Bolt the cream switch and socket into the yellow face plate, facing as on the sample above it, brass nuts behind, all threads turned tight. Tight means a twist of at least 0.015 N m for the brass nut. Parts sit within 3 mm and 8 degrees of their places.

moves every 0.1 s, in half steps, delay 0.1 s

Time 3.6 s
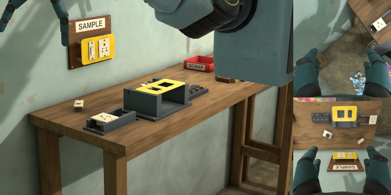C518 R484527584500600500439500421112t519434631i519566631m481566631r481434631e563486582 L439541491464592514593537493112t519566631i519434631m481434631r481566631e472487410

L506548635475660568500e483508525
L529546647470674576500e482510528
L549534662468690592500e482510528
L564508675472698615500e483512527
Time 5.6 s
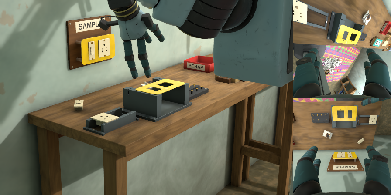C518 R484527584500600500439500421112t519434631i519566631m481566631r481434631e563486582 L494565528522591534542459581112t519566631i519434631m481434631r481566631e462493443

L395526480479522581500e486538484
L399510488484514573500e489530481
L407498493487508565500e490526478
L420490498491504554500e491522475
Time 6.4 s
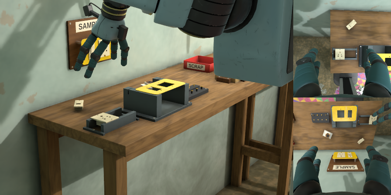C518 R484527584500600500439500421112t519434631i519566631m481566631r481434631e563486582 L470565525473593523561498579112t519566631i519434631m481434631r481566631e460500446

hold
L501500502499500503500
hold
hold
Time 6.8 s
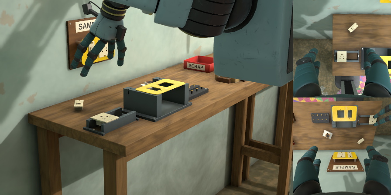C518 R484527584500600500439500421112t519434631i519566631m481566631r481434631e563486582 L469565525471593523561500579112t519566631i519434631m481434631r481566631e460500447

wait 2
L503500503
hold
L504500505
hold
L503502503
hold
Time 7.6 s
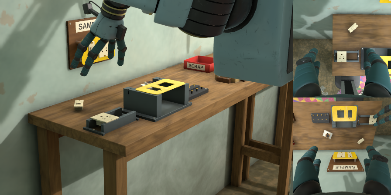C518 R484527584500600500439500421112t519434631i519566631m481566631r481434631e563486582 L469565526471593523561500579112t519566631i519434631m481434631r481566631e461500447

hold
R532518514500466500500 L503552501t500488500i500512500m500512500r500488500
R560534526500432500500 L503600501
R580544537500398500500 L504620500t500489500i500511500m500511500r500489500
R585546539500378500500 L505606502t500489499i500510499m500510499r500490499
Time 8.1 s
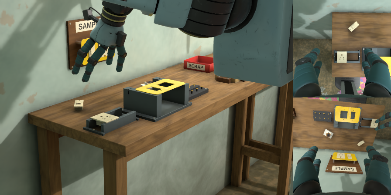C518 R491531587500600500464500407112t519434631i519566631m481566631r481434631e570488588 L469576526471593523561500579094t519555631i519445631m481445631r481555631e460505449

R582546538500366500500 L504570500t500489500i500511500m500511500r500489500
R581546535500362500500 Lt500490500i500511500m500511500r500489500
R581544535500362500500 Lt500496500i500506500m500506500r500494500
R581544536500362500500 Lt500488499i500519499m500519499r500481499
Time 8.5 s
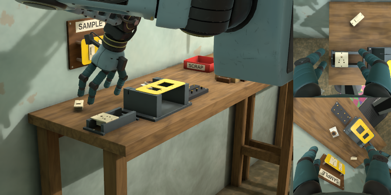C518 R503538593499600500537501407112t519434631i519566631m481566631r481434631e583494595 L469585525471593523561500579072t519544631i519455631m481455631r481545631e459509450

R581546536501360497500e549524518 Lt500496500i500506500m500506500r500494500
R580546537501360497500e548524514 Lt500486499i500520498m500520498r500480498
R580546537501360497500e551522511 L503502501t500504500i500494500m500494500r500506500
R580546537500360500500 Lt500505500
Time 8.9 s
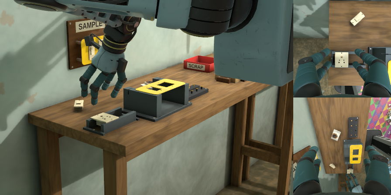C518 R516545599500600501592500460112t519434631i519566631m481566631r481434631e596500599 L469585525471593523561500579048t519534631i519469631m481469631r481531631e459510450

R580544537500360500500
R580544537500360500500
R580546537500360500500
R580546537500360500500
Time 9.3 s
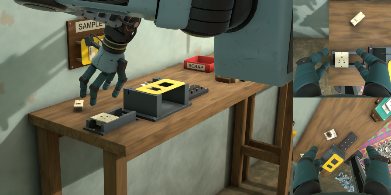C518 R528552604499600500593501536112t519434631i519566631m481566631r481434631e608506600 L469585525471593523561500579067t519542631i519459631m481459631r481541631e459510450

R580546537502360499500
R580544537502360499500e542516492
R579546535501360497500
R578544538501360497500
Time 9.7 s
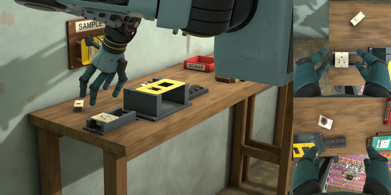C518 R539558610499600500550500587112t519434631i519566631m481566631r481434631e619511598 L469585525471593523561500579067t519542631i519458631m481458631r481542631e459510450

R577546536500360500500
R578546538500360500500
R580546537500360500500
R577546536502364499500
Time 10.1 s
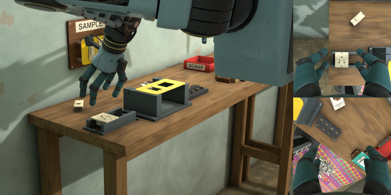C518 R553566616499600500465500594112t519434631i519566631m481566631r481434631e629516595 L469585525471593523561500579067t519542631i519458631m481458631r481542631e459510450

R572542534502388499500
R563536529502418499500
R544526520499452498500
hold
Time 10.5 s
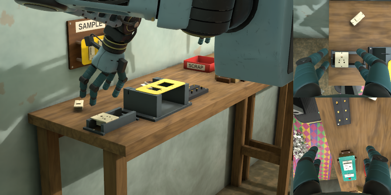C518 R562571620499600500425499566112t519434631i519566631m481566631r481434631e636518591 L469585525471593523561500579067t519542631i519458631m481458631r481542631e459510450

hold
R505504502
hold
hold
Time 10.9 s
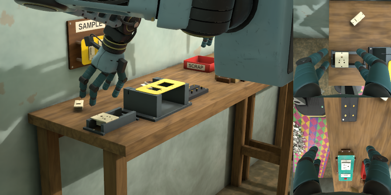C518 R564572621500600500421500561112t519434631i519566631m481566631r481434631e636518591 L469585525471593523561500579067t519542631i519458631m481458631r481542631e459510450

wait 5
R503504503
hold
hold
R502504504
hold
hold
hold
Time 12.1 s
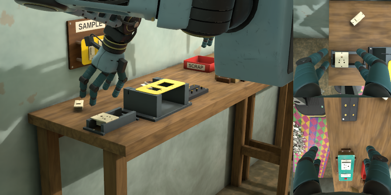C518 R564572622500600500421500561112t519434631i519566631m481566631r481434631e636518591 L469585525471593523561500579067t519542631i519458631m481458631r481542631e459510450

L501536502
L499568503499498503500e495528489
L499576503e495534489
L501564502e495528485
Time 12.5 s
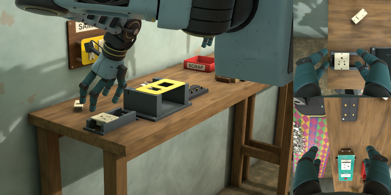C518 R564572622500600500421500561112t519434631i519566631m481566631r481434631e636518591 L469593526470593523561500579067t519542631i519458631m481458631r481542631e459513452

Re492496506 L500540500500500500500e495516478
hold
hold
hold
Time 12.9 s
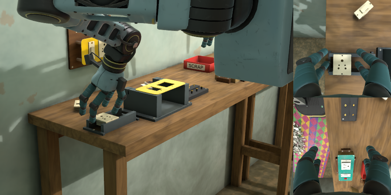C518 R564572621500600500421500561112t519434631i519566631m481566631r481434631e636518591 L469597525470593523561500579067t519542631i519458631m481458631r481542631e459515453

hold
hold
R503502501 Lt500488500i500512500m500512500r500488500
hold
Lt500488500i500512500m500512500r500488500
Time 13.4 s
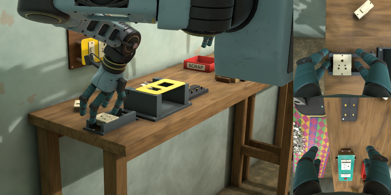C518 R564572621500600500421500561112t519434631i519566631m481566631r481434631e636518591 L469597525470593523561500579052t519534631i519465631m481465631r481535631e459515453

Lt500498499i500504499m500504499r500496499
Lt500495499i500508498m500508498r500492498
Lt500493498i500512497m500513497r500487497
hold
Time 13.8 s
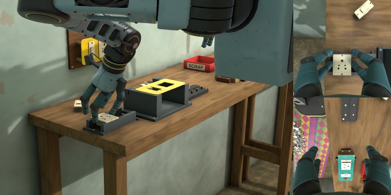C518 R565572621500600500421500561112t519434631i519566631m481566631r481434631e636518591 L469597525470593523561500579033t519525630i519476629m481470631r481530631e459515453

Lm500513498r500487498
Lt500498500
Lt500504502i500492503m500503501r500497501
L503494501t500505502m500504501
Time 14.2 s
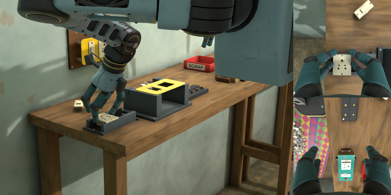C518 R565572621500600500421500561112t519434631i519566631m481566631r481434631e636518591 L469597525470593523561500579030t519524630i519478630m481469631r481531631e459515453

L503482501r500496500
L504460505i500496501m500506500r500494500
L508436508m500506499
L526420526m500502499r500498499
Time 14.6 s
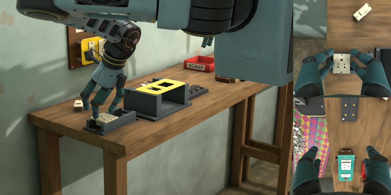C518 R564572621500600500421500561112t519434631i519566631m481566631r481434631e636518591 L469590526470593523561500579039t519527631i519473631m481474631r481526632e459513452

L550412550m500499499
L578420579m500498500r500501500
L598440599r500501500e531470587
L612464611r500501500e542484602
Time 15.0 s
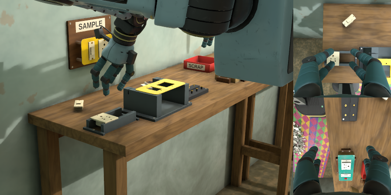C518 R565572621500600500421500561112t519434631i519566631m481566631r481434631e636518591 L479579536470593522561501579039t519527631i519473631m481473631r481527631e463507463

L618484614
L618498614
L618506614
L610508607
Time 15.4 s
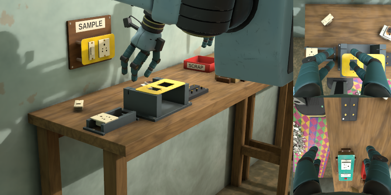C518 R564572622500600500421500561112t519434631i519566631m481566631r481434631e636518591 L499577556470593522561501580039t519527631i519473631m481473631r481527631e475508484

L594508590
L567508564
L538504538
L517504519
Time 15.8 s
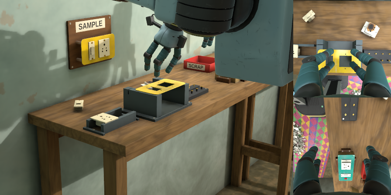C518 R565572622500600500421500561112t519434631i519566631m481566631r481434631e636518591 L510578566470593522561501580039t519528631i519473631m481473631r481527631e486511495

hold
hold
hold
hold
hold
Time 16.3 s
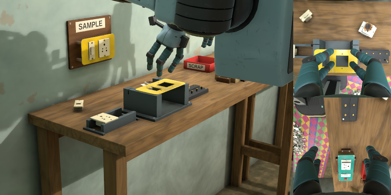C518 R565572622500600500421500561112t519434631i519566631m481566631r481434631e636518591 L510578566470593523561500579039t519528631i519473631m481473631r481527631e487511496

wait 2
L493502494t500512500i500488500m500488500r500512500
L482502484t500515500i500485500m500485500r500515500
L462500464t500513500
L443500444500502500500
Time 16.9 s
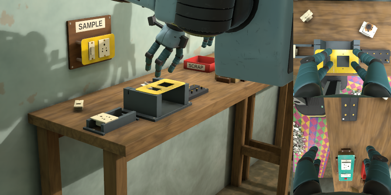C518 R565572622500600500421500561112t519434631i519566631m481566631r481434631e636518591 L507578564470593523561500579063t519540631i519461632m481461631r481539631e484511493

L419500420
L399500400
L387500386
L384502378498502501500
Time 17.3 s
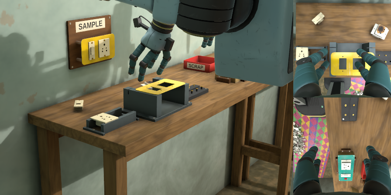C518 R564572621500600500421500561112t519434631i519566631m481566631r481434631e636518591 L492578549470592524562500579068t519542631i519458631m481458631r481542631e470508478

L384510378e424490326
L389522385498502501500e442496327
L410540404
L434550429
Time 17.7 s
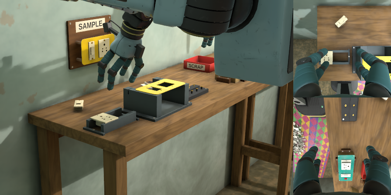C518 R564572621500600500421500561112t519434631i519566631m481566631r481434631e636518591 L475580533471592524563500578068t519542631i519458631m481458631r481542631e460507455

L463542460
L483526481
hold
hold
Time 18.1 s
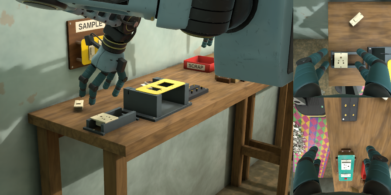C518 R565572622500600500421500561112t519434631i519566631m481566631r481434631e636518591 L469585525471593524563500578068t519542631i519458631m481458631r481542631e459509450

hold
hold
hold
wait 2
L503538501
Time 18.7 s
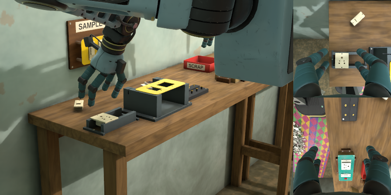C518 R565572621500600500421500561112t519434631i519566631m481566631r481434631e636518591 L469586525470593524563500578068t519542631i519458631m481458631r481542631e459509449

L502572499
L502580499
L502566499
L502540499
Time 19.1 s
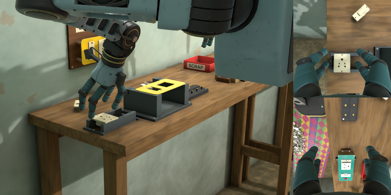C518 R564572622500600500421500561112t519434631i519566631m481566631r481434631e636518591 L468597525471593523563500578068t519542631i519458631m481458631r481542631e459515451

hold
hold
L503504501
hold
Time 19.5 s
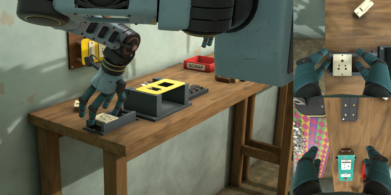C518 R565572621500600500421500561112t519434631i519566631m481566631r481434631e636518591 L469598525470593524563500578068t519542631i519458631m481458631r481542631e459516452

hold
Lt500494500i500505500m500506500r500494500
Lt500488500i500511500m500512500r500488500
Lt500488500i500511500r500488500
Lt500493500i500511500m500511500r500490500
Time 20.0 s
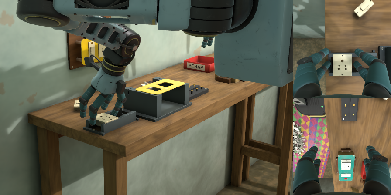C518 R565572621500600500421500561112t519434631i519566631m481566631r481434631e636518591 L469599525470593524563500578051t519533631i519465631m481466631r481534631e459516452

Lt500496499i500506499m500506499
Lt500494499i500509498m500510498r500490498
Lt500492498i500511497m500513497r500486497
Lm500513497
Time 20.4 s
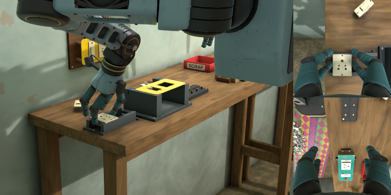C518 R565572621500600500421500561112t519434631i519566631m481566631r481434631e636518591 L469599525471593524563500578035t519526630i519475630m481469631r481531631e459516452

hold
Lt500504502i500494502m500504500r500496500
L503498501t500505502
L503486501m500505500r500495500
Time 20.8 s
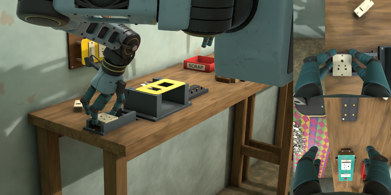C518 R565572621500600500421500561112t519434631i519566631m481566631r481434631e636518591 L469599525471593524563500578034t519526631i519476630m481469631r481532631e459516452

L503470503m500506500r500493500
L507446506m500507499
L515426513m500508499r500492499
L538414538r500491499e505454502
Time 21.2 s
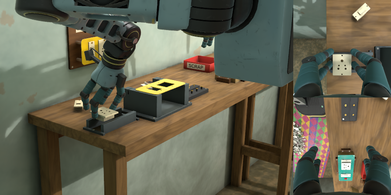C518 R564572621500600500421500561112t519434631i519566631m481566631r481434631e636518591 L470589526470593524563500578039t519527631i519473631m481469632r481531632e459513451

L566414565m500509499
L590430592m500510499r500490499
L606452607m500510498r500490498
L615476613499498498500m500511498r500489498
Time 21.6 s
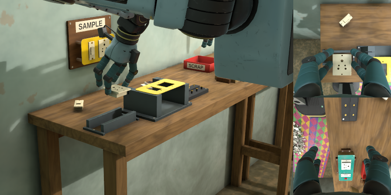C518 R565572622500600500421500561112t519434631i519566631m481566631r481434631e636519591 L483578540470593523563501578039t519527631i519473631m481469632r481531632e464507465

L620492615m500512498
L620502615r500488497
L617508613m500513497
L602508599r500487497
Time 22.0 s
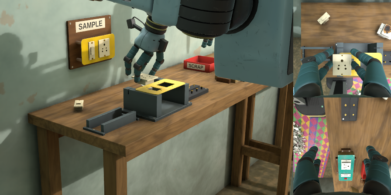C518 R565572622500600500421500561112t519434631i519566631m481566631r481434631e636519591 L502578558471593522562501579039t519527631i519473631m481469632r481531632e476510486

L583508579m500514497
L553506551m500514497r500486497
Lm500515496r500485496
L510504513
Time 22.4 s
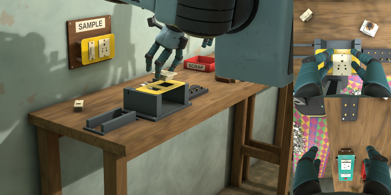C518 R565572622500600500421500561112t519434631i519566631m481566631r481434631e636519591 L510579566471593522562500579039t519527631i519473631m481469632r481531631e486512495

Lm500516496r500484496
hold
L503502503m500517496r500483496
hold
